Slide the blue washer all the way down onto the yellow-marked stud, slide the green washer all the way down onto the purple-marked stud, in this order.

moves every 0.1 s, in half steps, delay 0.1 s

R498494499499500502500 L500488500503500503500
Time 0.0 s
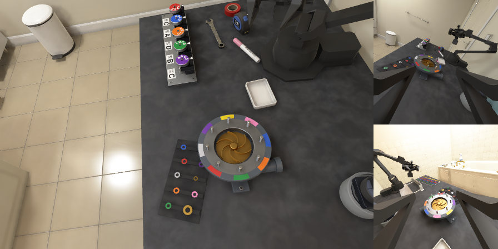C560 R533588358455516412414517547066 L521603241493518598594469513066

R492500494510494510500
R479508485528484526500
R465520474549468548500
R452528463568452566500
R448534452576436581500
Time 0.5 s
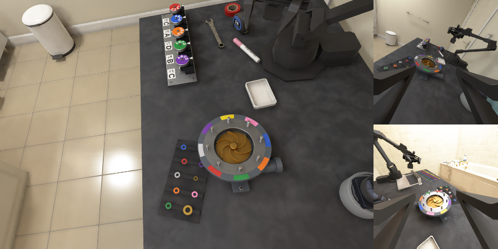C560 R530590356461524411408496539066 L521603241493518598594469513066

R445538447578426588500
R446538446576416591500
R445538447570410591497
R445534447564402589500
R447534448558396587495
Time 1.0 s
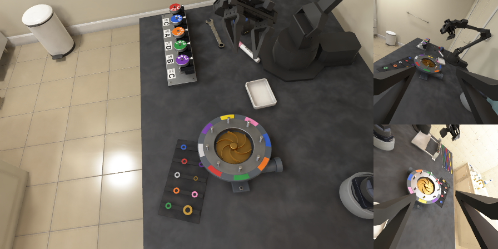C560 R521599346484554417427437473063 L521603241493518598594469513066

R447532448552392584500
R447532451546388582495
R448532452542384578500
R450532454539380576496
R450532454534378572500
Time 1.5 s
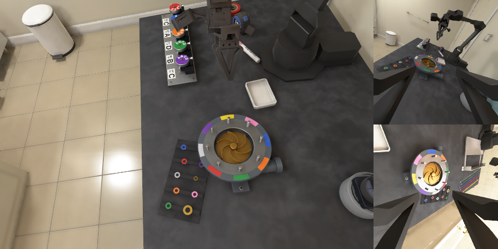C560 R511606338503577436510436424050 L521603241493518598594469513066

R450530457532374568496
R451530459530372564500
R452530461529370560496
R453530459527368556500
R453530459526368553496
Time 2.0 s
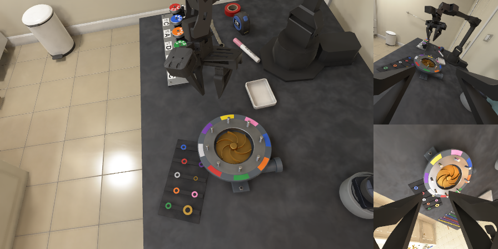C560 R502614330510592462588474461042 L521603241493518598594469513066

R453532459525366549500
R454534462526364544496
R455536463525364542500
R455538463527364540496
R455538463526364537500
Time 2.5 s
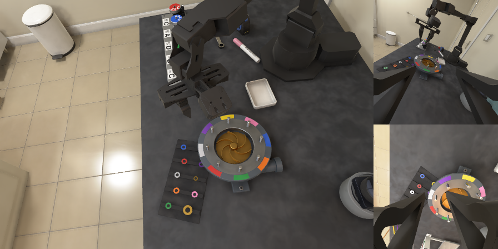C560 R493622324504599487587503550030 L521603241493518598594469513066

R457540464528364536500
R463550467524388527500
R472564472517424517500
R478566477510460510500
R481558482503484505497
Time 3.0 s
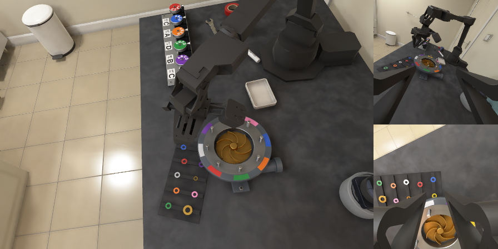C560 R487634319491600502527501596030 L521603241493518598594469512066

R486542489500494503497
hold
hold
hold
hold
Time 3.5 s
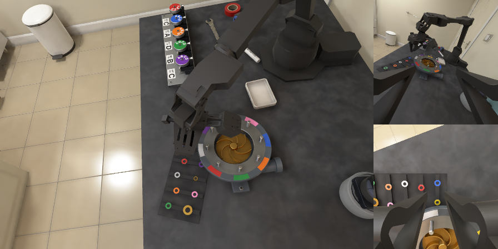C560 R485641317490599502523500597027 L521603241493518598594469512066

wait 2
R493514505497502497500
R488530511494506495500
R482548516492508491500
R479556516492510491500
R483560512494508492500
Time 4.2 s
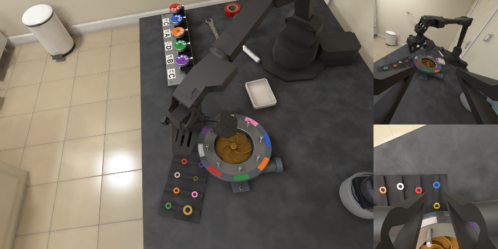C560 R484645318493600501524501597027 L521603241493518598594469512066

R489560507494506495500
R492552504
R494540501
R494524501
hold
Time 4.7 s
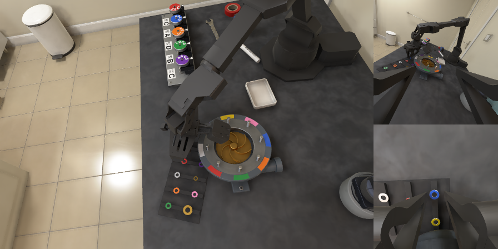C560 R482657319497600498528503596027 L521603241493518598594469512066

hold
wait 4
R496500499499502502497
R494500498499502502490
hold
hold
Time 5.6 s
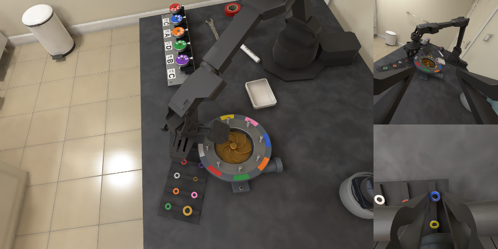C560 R482657320497600498528503596019 L521603241493518598594469512066

R497500495496500502495
hold
hold
hold
R498502499
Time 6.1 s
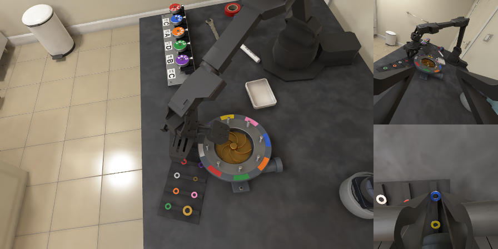C560 R482657319496600497528504596016 L521603241493518598594469512066

R500506500500502500497
hold
R500508500
R500508500500500500492
hold
hold
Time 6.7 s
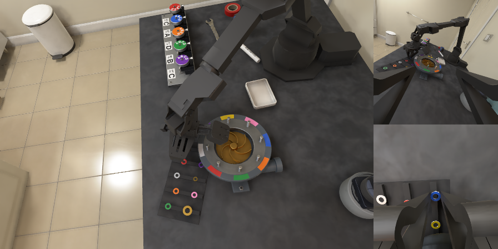C560 R482657319496600497529504596015 L521603241493518598594469512066

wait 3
R495454496496500505500
R491406492494496508500
R497366495495480509500
R504334495495460509500
R525338505498444509500
R551356513502434504500
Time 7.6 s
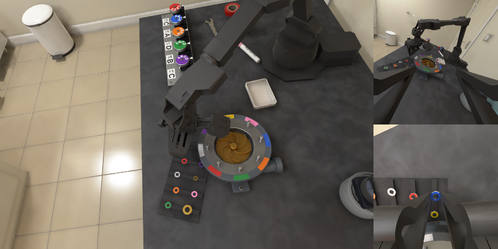C560 R482648320497600498521502598015 L521603241493518598594469512066

R574384520502430504500
R598410526503426503500
R610438530502426501500
R614458531502428501500
R608476532499442502500
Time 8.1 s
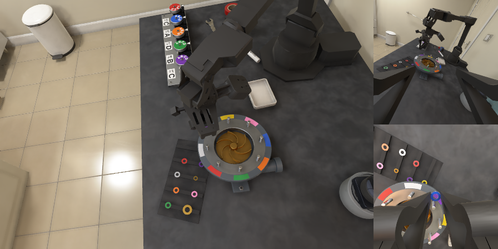C560 R494633323499600501478499598015 L521603241493518598594469512066

R595490526497460503500
R570502522496478505500
R544506516
R524502509
hold
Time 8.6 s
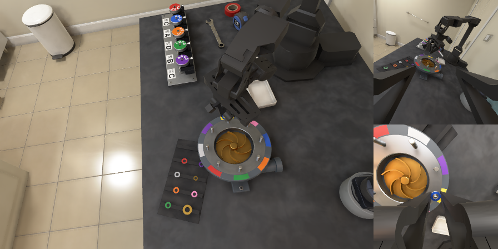C560 R513635329501600504449497586015 L521603241493518598594469512066

hold
hold
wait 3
R497494500497500503500
R497508503499500502500
R497512503
